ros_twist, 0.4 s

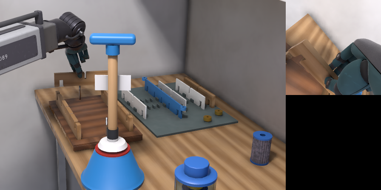R 504 425 138, 27 0 -96, 1 100 0, 7, tips 15 38 121, 23 60 122, 6 59 123, -8 28 64, -17 31 57. Base. Camera 205 -1125 683, 30 88 -37, 95 -32 2

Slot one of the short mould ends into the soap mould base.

twist: {linear: {x: -0.022, y: 0.003, z: -0.032}, angular: {x: 0.01, y: 0.00, z: 0.10}}
gripper: {position: 0.000}
thumb: {thumb_x: 0.000, thumb_y: 0.000, thumb_z: 0.000}
index: {index_x: 0.000, index_y: 0.000, index_z: 0.000}
middle: {middle_x: 0.000, middle_y: 0.000, middle_z: 0.000}
ring: {ring_x: 0.000, ring_y: 0.000, ring_z: 0.000}
little: {little_x: 0.000, little_y: 0.000, little_z: 0.000}
cmd_vel: {linear: {x: 0.000, y: 0.000}, angular: {z: 0.000}}
